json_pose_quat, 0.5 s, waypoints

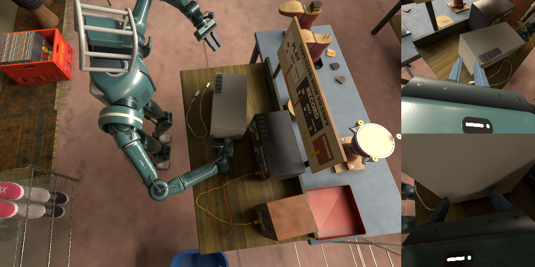R 497 -191 56, 7 81 -59, 100 -9 1, 90. L 463 229 270, 60 -55 -58, -68 -74 0, 26. Base. Camera 385 -591 1215, 0 35 -94, 100 1 0
{"right": {"position": [0.497, -0.191, 0.056], "rotation": [0.306, -0.655, -0.603, -0.337], "gripper": 0.090}, "left": {"position": [0.463, 0.229, 0.270], "rotation": [0.165, 0.827, -0.323, 0.429], "gripper": 0.026}, "base": [0.000, 0.000, 0.000]}

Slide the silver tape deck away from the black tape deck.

{"right": {"position": [0.495, -0.160, 0.057], "rotation": [0.303, -0.661, -0.596, -0.340]}, "left": {"position": [0.463, 0.230, 0.270]}}
